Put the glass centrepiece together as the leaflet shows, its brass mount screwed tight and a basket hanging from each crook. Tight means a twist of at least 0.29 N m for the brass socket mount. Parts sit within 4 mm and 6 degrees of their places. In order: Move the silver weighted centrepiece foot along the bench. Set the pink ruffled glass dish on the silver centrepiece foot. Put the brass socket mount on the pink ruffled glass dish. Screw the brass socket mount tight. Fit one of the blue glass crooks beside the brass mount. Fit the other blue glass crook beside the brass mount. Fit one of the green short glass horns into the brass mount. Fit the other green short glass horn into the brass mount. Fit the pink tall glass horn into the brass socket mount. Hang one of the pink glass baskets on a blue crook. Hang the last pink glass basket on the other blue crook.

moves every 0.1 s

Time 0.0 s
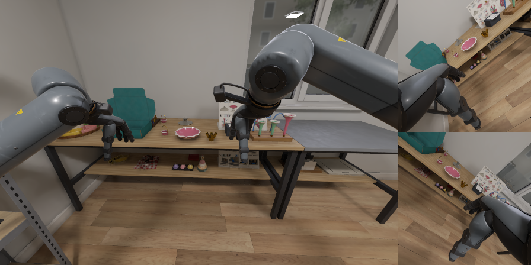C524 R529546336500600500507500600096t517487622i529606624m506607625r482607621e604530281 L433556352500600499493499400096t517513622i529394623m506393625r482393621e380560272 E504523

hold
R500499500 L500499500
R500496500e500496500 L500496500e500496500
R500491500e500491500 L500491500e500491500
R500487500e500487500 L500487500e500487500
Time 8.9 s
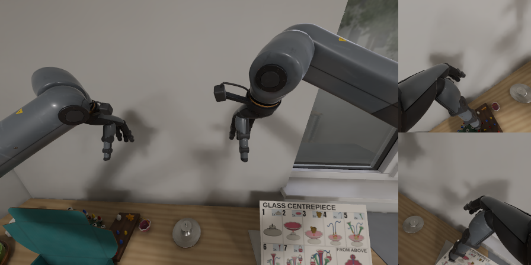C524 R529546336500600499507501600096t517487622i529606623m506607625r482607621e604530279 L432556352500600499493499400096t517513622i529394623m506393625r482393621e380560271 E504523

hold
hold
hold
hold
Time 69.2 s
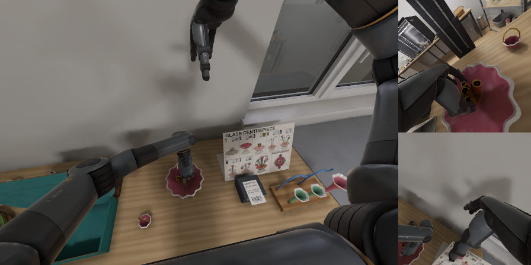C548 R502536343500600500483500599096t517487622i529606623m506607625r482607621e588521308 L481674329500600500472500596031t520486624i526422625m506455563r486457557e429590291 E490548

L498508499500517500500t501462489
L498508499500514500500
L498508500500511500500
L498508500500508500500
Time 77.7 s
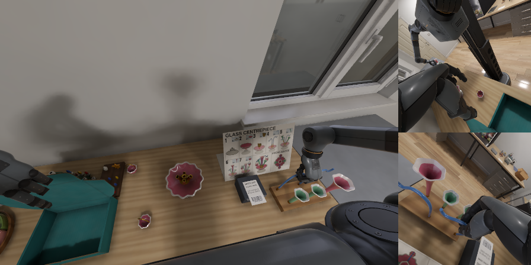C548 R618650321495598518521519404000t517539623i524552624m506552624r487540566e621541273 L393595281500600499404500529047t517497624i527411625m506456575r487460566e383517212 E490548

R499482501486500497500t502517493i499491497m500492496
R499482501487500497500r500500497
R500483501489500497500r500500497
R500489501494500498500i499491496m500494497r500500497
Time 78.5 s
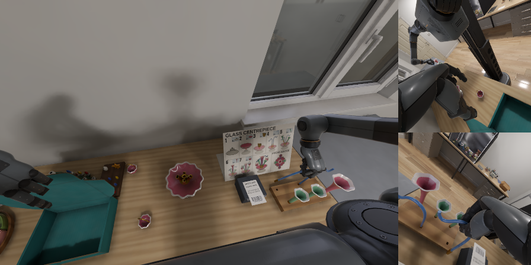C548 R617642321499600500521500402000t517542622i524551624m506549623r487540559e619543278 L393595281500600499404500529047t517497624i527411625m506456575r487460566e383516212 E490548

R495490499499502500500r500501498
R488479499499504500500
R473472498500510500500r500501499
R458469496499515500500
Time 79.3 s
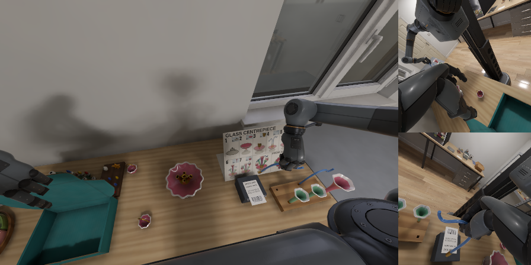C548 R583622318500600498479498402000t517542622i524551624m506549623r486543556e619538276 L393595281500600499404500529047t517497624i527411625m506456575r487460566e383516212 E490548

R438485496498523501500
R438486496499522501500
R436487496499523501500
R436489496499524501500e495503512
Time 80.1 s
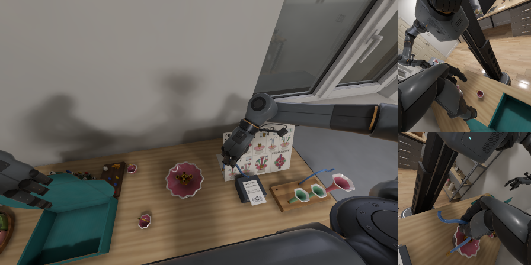C548 R528613315498600495422495438000t517542622i524551624m506549623r486543556e615543287 L393595281500600499404500529047t517497624i527411625m506456575r487460566e383516212 E490548

R436495496499523502500
R435497496500523502500
R437499496500523502500e477505528
R440500496500522502500
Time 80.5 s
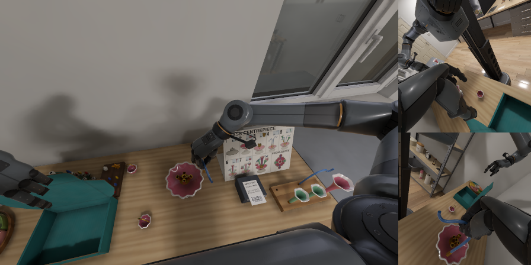C548 R501612313495600495405494468000t517542622i524551624m506549623r486543556e607547298 L393595281500600499404500529047t517497624i527411625m506456575r487460566e383516212 E490548

R444503497500520502500
R450506497500518501500
R459509497500516501500
R468511498501512502500
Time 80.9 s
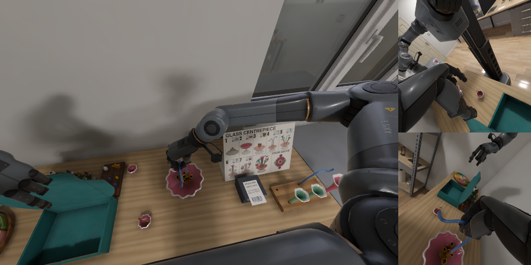C548 R481615312493600496401493493000t517542622i524551624m506549623r486543556e593546311 L393595281500600499404500529047t517497624i527411625m506456575r487460566e383516212 E490548

R479516499501507502500
R489521499501504501500
R497523499
R500522500
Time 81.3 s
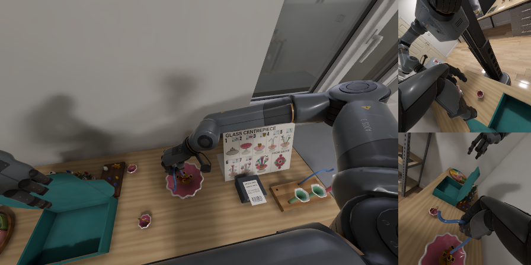C548 R476624312492600497400492498000t517542622i524551624m506549623r486543556e587548315 L393595281500600499404500529047t517497624i527411625m506456575r487460566e383516212 E490548

R501514500500500500500
R500505500
hold
hold
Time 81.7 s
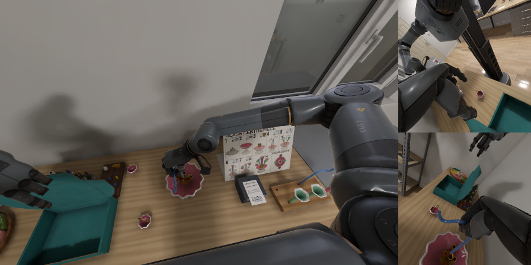C548 R476626312492600497400492498000t517542622i524551624m506549623r486543556e586550315 L393595281500600499404500529047t517497624i527411625m506456575r487460566e383516212 E490548

R499500500
R498501500500501500500
R497501499
R496501499
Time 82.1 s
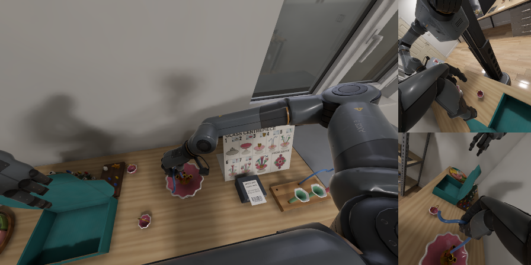C548 R475627311492600497400492499000t517542622i524551624m506549623r486543556e585550315 L393595281500600499404500529047t517497624i527411625m506456575r487460566e383516212 E490548

R497502499
R498503499500501500500
R499503500
R500502500
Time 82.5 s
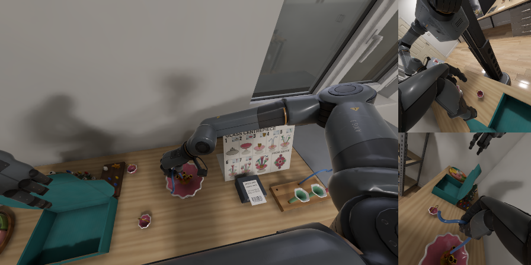C548 R474628311492600497400492500000t517542622i524551624m506549623r486543556e584550316 L393595281500600499404500529047t517497624i527411625m506456575r487460566e383516212 E490548

hold
hold
hold
R501503501
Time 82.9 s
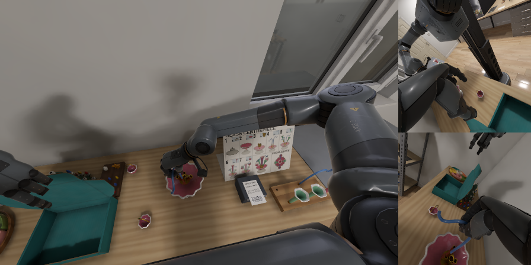C548 R474628311492600497400492500000t517542622i524551624m506549623r486543556e584551316 L393595281500600499404500529047t517497624i527411625m506456575r487460566e383516212 E490548

R502506501
R503505501
R505503501
R507502501
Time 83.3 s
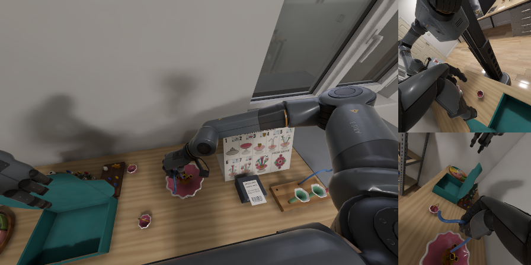C548 R476631312492600497400492500000t517542622i524551624m506549623r486543556e585552316 L393595281500600499404500529047t517497624i527411625m506456575r487460566e383516212 E490548

R508501501
R507500501
R507500501
R507501500
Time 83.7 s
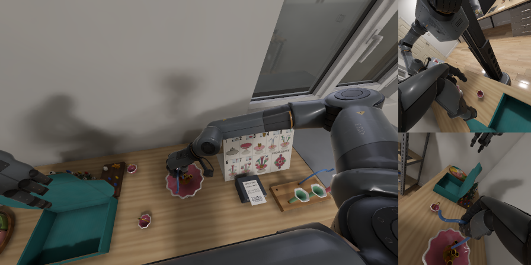C548 R479631312492600497400492500000t517542622i524551624m506549623r486543556e588552314 L393595281500600499404500529047t517497624i527411625m506456575r487460566e383516212 E490548

R507502500
R505504501
R502506501
R500507500
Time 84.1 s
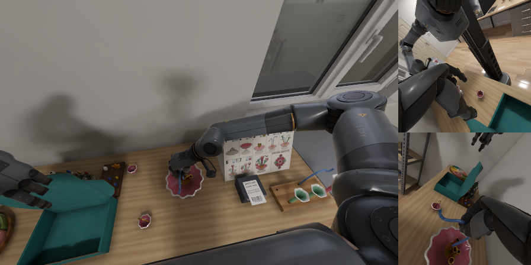C548 R481633313492600497400492500000t516542622i524551624m506549623r486543556e589553313 L393595281500600499404500529047t517497624i527411625m506456575r487460566e383516212 E490548

R500507500
R500507500
R500506499
R500504499
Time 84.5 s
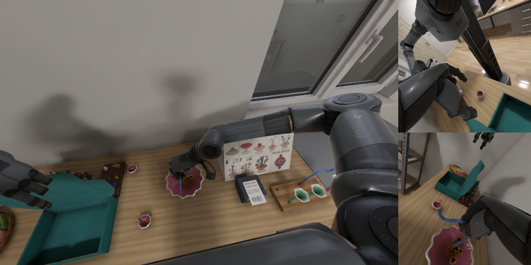C548 R481636312492600497400492500000t516542622i524551624m506549623r486543556e589555313 L393595281500600499404500529047t517497624i527411625m506456575r487460566e383516212 E490548

hold
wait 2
R500499501t501507497i500495498m500497498
Rt501500500i500499500m500499500
R501499500t500499500i500501500m500501500
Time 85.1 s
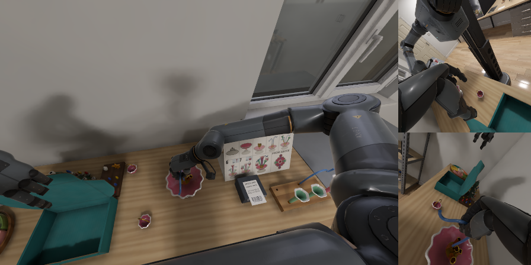C548 R481636313492600497400492500000t517541622i524552624m506549623r486543556e589555313 L393595281500600499404500529047t517497624i527411625m506456575r487460566e383516212 E490548

Rt500499500i500502500m500502500
Rt500493500i501509501m500510500r500498504
Rt500489501i501512501m500513501r500497506
Rt500491501i501509500m500512501r500497507
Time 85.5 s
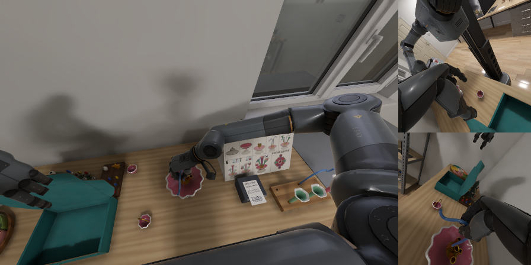C548 R481636313492600497400492500006t517535623i525560625m506557624r487541559e589555313 L393595281500600499404500529047t517497624i527411625m506456575r487460566e383516212 E490548

Rt500494501r500499506
Rr500500505
R500498500r500501503
R502489500501500501500
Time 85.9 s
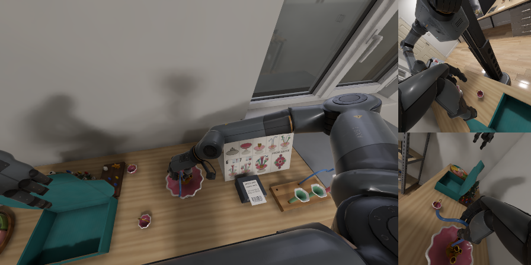C548 R481636313492600497400492500017t517530624i525564625m506564625r487540566e589555313 L393595281500600499404500529047t517497624i527411625m506456575r487460566e383516212 E490548

R503479500501499502500
R504472500500499502500
R507470501
R515474502
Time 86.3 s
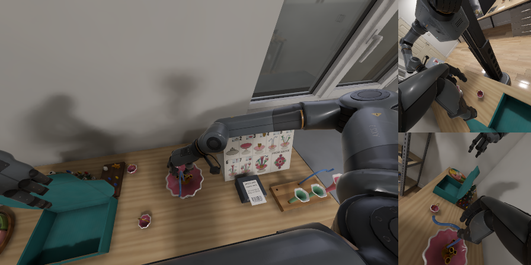C548 R483624313490599498401490499017t517530624i525564625m506564625r487540566e594550310 L393595281500600499404500529047t517497624i527411625m506456575r487460566e383516212 E490548

R526480503
R542486506500501500500
R555490508500503500500
R563495508499504500500
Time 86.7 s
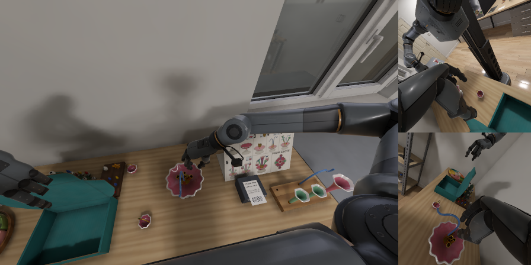C548 R500617315490599499401490501017t517530624i525564625m506564625r487540566e609545296 L393595281500600499404501529047t517497624i527411625m506456575r487460566e383516212 E490548

R565498508499504499500
R564500508500505498500
R563502509500507497500
R562504508499508497500
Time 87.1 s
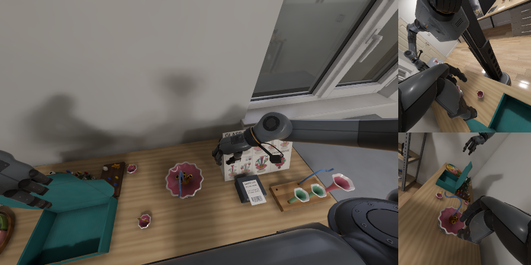C548 R528617319492600499401492509017t517530624i525564625m506564625r487540566e620536273 L393595281500600499404500529047t517497624i527411625m506456575r487460566e383517212 E490548

R563505509499509497500
R563505509499511497500
R563506508499512496500
R564506509499513496500
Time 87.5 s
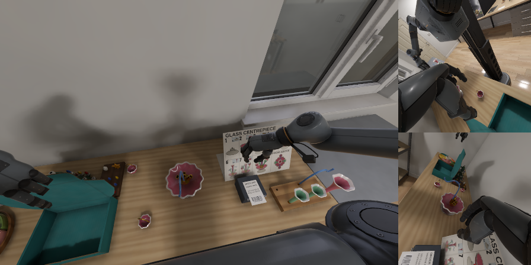C548 R556619322496600499403496525017t517530624i525564625m506564625r487540566e620525258 L393595281500600499404500529047t517497624i527411625m506456575r487460566e383517212 E490548

R563507508499514496500e498491480
R562508508498516495500
R562509508498517495500
R563510508497518495500
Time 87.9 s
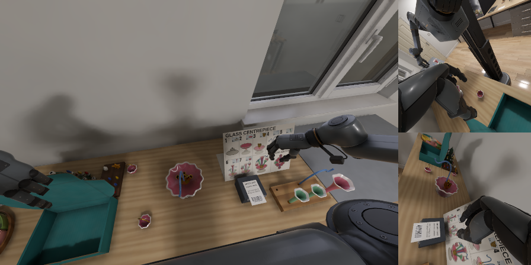C548 R584622326501600496412503547017t517530624i525564625m506564625r487540566e619522251 L393595281500600499404500529047t517497624i527411625m506456575r487460566e383517212 E490548

R562510508497519495500
R562512508496520495500
R562512508495522495500
R562513508495523495500
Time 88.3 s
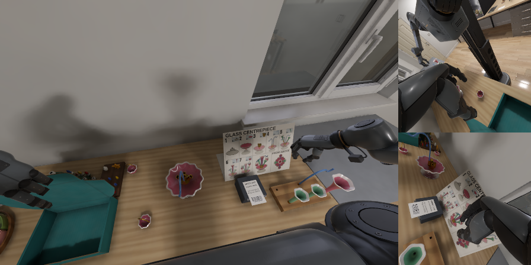C548 R612627329506599489431512571017t517530624i525564625m506564625r487540566e620523252 L393595281500600499404500529047t517497624i527411625m506456575r487460566e383517212 E490548

R561515507495523495500
R562518507494525495500
R559520506494525496500
R549521504494521497500
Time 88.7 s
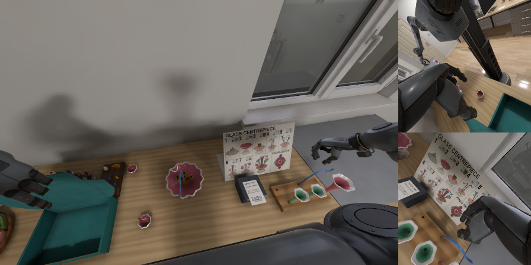C548 R639635331505597478462523590017t517530624i525564625m506564625r487540566e621529259 L393595281500600499404500529047t517497624i527411625m506456575r487460566e383517212 E490548

R537522502495516498500
R521521499498510498500
R508519496
R501511497
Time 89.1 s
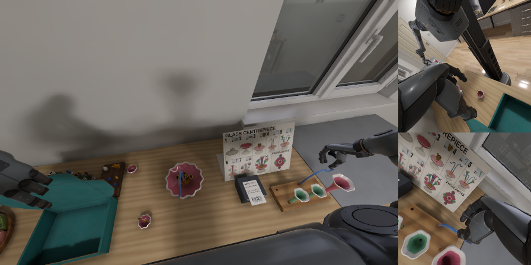C548 R650644331503596473478527594017t517530624i525564625m506564625r487540566e622536264 L393595281500600499404500529047t517497624i527411625m506456575r487460566e383516212 E490548

R499503499500500500500
hold
hold
hold
hold
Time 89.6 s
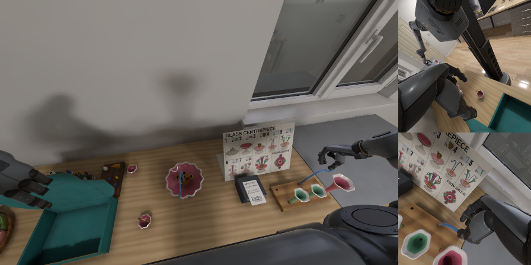C548 R650644331503596472478527594017t517530624i525564625m506564625r487540566e622536264 L393595281500600499404500529047t517497624i527411625m506456575r487460566e383516212 E490548

R499505496500500499500
R498510492
R499514492501500499500
R499516494
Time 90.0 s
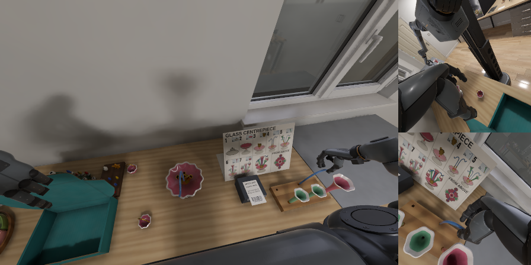C548 R650649328504596473478527594017t517530624i525564625m506564625r487540566e623537264 L393595281500600499404500529047t517497624i527411625m506456575r487460566e383517212 E490548

R500515495
R501513496
R501508497
hold
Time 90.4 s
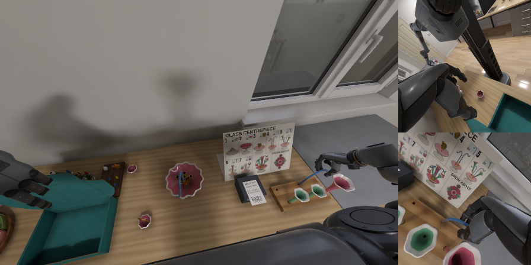C548 R650654326504596473478527594017t517530624i525564625m506564625r487540566e623539265 L393595281500600499404500529047t517497624i527411625m506456575r487460566e383517212 E490548

hold
Rt500504500i500497500m500497500
Rt500506500i500495500m500495500
Rt500506500i499495500m500495500
Rt500506500i499494500m500495500
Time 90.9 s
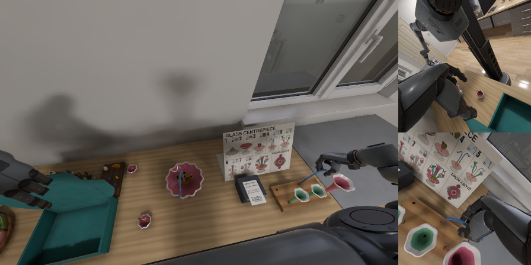C548 R650654326504596473478527594009t517534624i525560625m506560625r487540566e623539265 L393595281500600499404500529047t517497624i527411625m506456575r487460566e383517212 E490548

Rt500505500i499494500m500495500
Rt500505500i499494500m500495500
R500498500t500505500m500495500
R500492500503500501500t501504498m500499499
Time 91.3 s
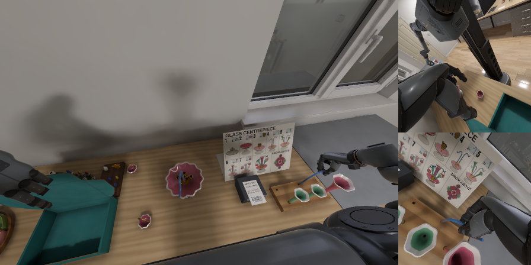C548 R650654326504596473478527594001t517538624i524556626m506555625r487540566e623539265 L393595281500600499404500529047t517497624i527411625m506456575r487460566e383517212 E490548

R500485500508500502500t501512495i499493497m500496497r500500498
R500481499512500503500t502518493i499490496m500493496r500500497
R500481498514500503500t502518493i499490495m500492496
R500482497513500503500i499490496r500500497
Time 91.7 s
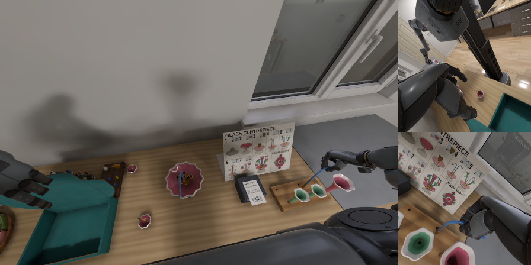C548 R650646327500599490477510597000t516544622i524553625m506552623r487540564e622532260 L393595281500600499404500529047t517497624i527411625m506456575r487460566e383517212 E490548

R500484498511501502500r500500497
R500490500506501501500
R501497500502500500500r500500497
R500500501
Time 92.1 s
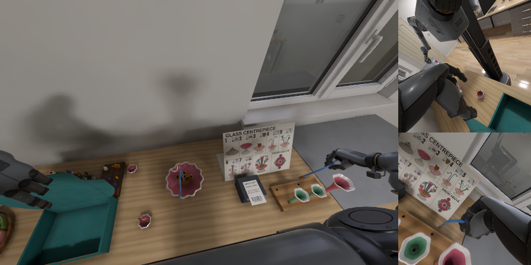C548 R650642327498600500478500598000t516544622i524553624m506552623r487540561e622529258 L393595281500600499404500529047t517497624i527411625m506456575r487460566e383517212 E490548

Rr500501497
Rt503513495
Rr500501498
R500493500r500501499
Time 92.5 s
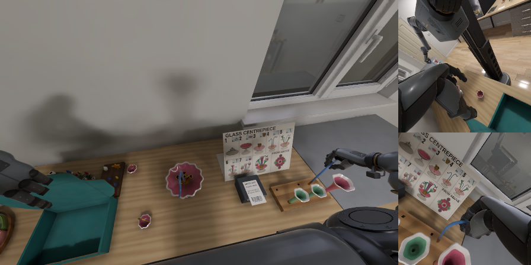C548 R650642327499600500478500597000t516545622i524553624m506552623r487541558e621529258 L393595281500600499404500529047t517497624i527411625m506456575r487460566e383517212 E490548

R500481501r500501499
R500465505500499501500r500501499
R500451512500498501500
R500444519500498500500
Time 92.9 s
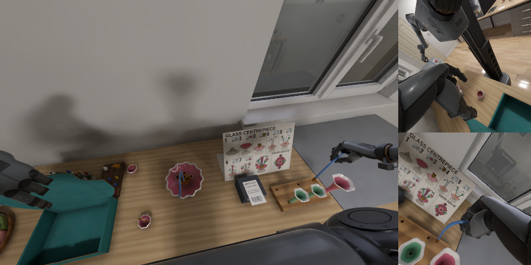C548 R650628330498600500476500597000t516545622i524553624m506552623r486543556e619522255 L393595281500600499404500529047t517497624i527411625m506456575r487460566e383517212 E490548

R498442527500496500500
R495445533500495500500
R490449538500494501500
R484451541500493501500
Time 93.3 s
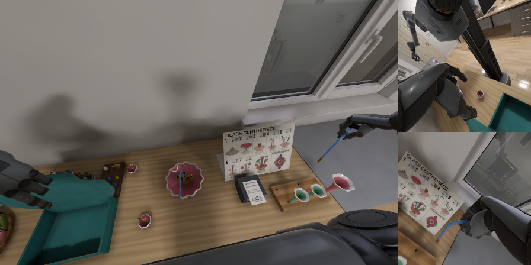C548 R647603344498600500469500595000t516545622i524553624m506552623r486543556e617517255 L393595281500600499404500529047t517497624i527411625m506456575r487460566e383517212 E490548

R477457541500492501500
R468461542501491501500
R460467539501491500500
R453470536501491500500
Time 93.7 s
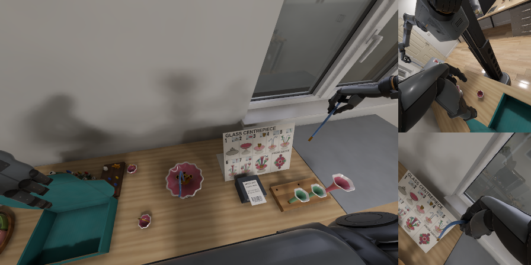C548 R634587361498600499457500590000t516545622i524553624m506552623r486543556e618522261 L393595281500600499404500529047t517497624i527411625m506456575r487460566e383516212 E490548

R448473533501490501500
R445478528500491501500
R442481525500491500500
R439484522501491500500
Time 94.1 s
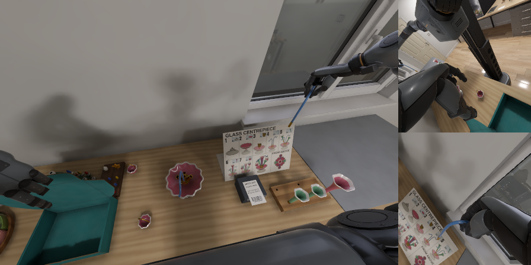C548 R610577374498600499445500584000t516545622i524553624m506552623r486543556e621536270 L393595281500600499404500529047t517497624i527411625m506456575r487460566e383516212 E490548

R437487518501491500500
R435489514500491500500
R435491511500492500500
R435494508500492500500
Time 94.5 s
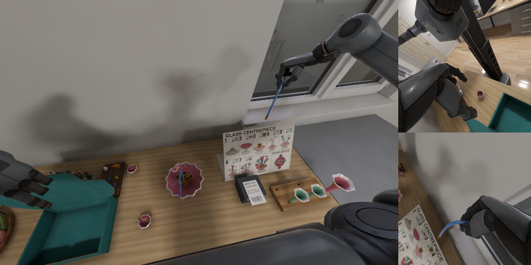C548 R582572381498600499435500576000t516545622i524553624m506552623r486543556e617543282 L393595281500600499404500529047t517497624i527411625m506456575r487460566e383516212 E490548

R436495506500492500500
R436496504501492501500
R436498501501492501500
R434499498500491500500
